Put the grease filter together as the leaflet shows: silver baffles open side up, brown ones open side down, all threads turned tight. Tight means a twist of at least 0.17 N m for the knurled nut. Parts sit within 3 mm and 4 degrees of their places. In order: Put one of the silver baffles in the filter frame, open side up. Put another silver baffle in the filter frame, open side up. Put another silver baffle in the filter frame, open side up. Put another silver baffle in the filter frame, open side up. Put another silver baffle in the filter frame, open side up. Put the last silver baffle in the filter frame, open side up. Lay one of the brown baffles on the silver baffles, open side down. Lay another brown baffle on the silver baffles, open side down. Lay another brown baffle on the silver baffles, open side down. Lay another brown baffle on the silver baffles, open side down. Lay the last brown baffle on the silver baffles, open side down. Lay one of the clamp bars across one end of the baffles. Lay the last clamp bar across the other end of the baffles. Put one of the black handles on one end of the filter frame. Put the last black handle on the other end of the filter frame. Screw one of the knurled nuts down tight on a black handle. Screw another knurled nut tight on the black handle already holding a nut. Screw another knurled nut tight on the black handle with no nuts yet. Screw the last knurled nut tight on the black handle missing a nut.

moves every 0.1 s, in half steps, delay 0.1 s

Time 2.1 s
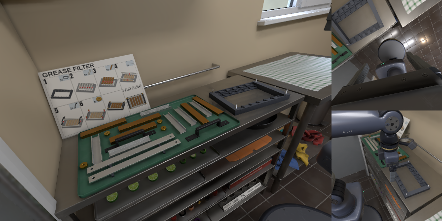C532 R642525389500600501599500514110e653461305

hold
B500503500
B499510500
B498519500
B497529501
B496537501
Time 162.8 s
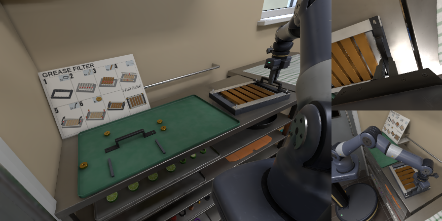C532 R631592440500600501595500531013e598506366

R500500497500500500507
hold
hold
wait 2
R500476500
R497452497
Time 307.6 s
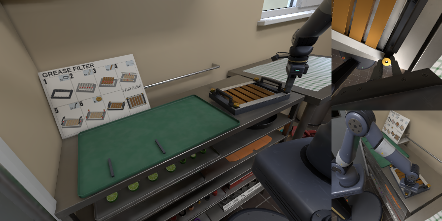C532 R638595420500600501558499582024e618477362

R500504500500610500500
R499504501501610501500
R499504501501612501500
R499504501500612500500
R500504500500610500500
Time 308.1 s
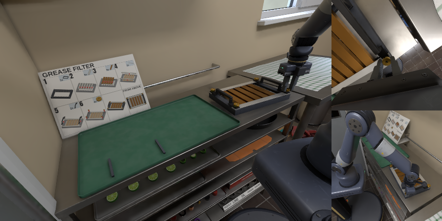C532 R638595420500600501600500492024e617477362

R500504500501612501500
R500504500501610501500
R500504500500610500500
R500504500500610500500
R501504501500612500500
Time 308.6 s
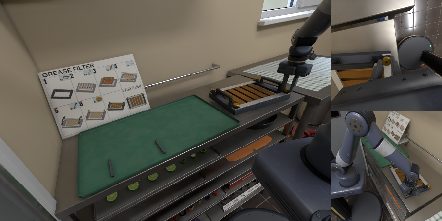C532 R638595420500600501542500409024e617477362

R501504501500610500500
R501504501500612500500
R500504500501610499500
R500504500501612499500
R500504500500612500500
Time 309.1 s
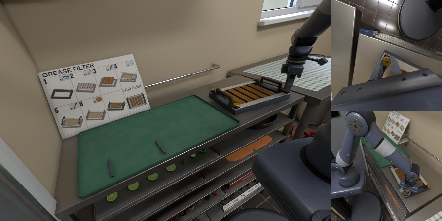C532 R638595420501600501443501418024e617478362

R501504499501612501500
R501504499501606501510
R501504499500566500505
R500502500500522500500
hold
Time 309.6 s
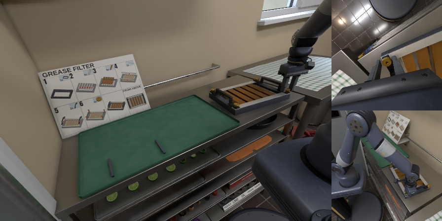C532 R638595421500600501401500485029e618478362

R501498499500492500500
R501498499500454500500
R500500497500412500500
R499500499500394500500
R499498499501390499500
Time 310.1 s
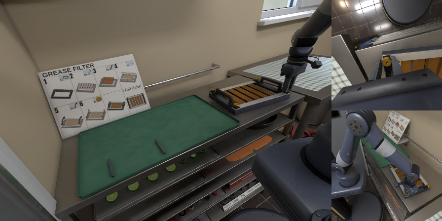C532 R638595421500600501417500444029e618478362

R501498499501390499500
R501498499500388500500
R501500499500392500500
R499500499500390500500
R499498499500390500500
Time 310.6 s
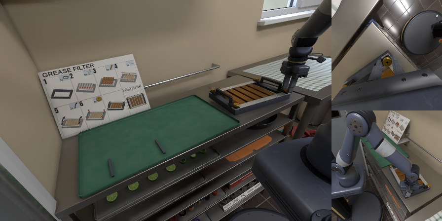C532 R638595421500600501508501400029e618478362

R501498499500392500500
R501498499500392500500
R499498499500392500500
R499500499500392500500
R501500499500390500500
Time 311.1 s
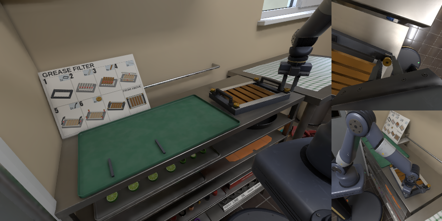C532 R638595421500600501594501466029e618478362

R501498499500390500500
R500498497501392499500
R499498499501390499500
R500500500499390499500
R501500499499392499500
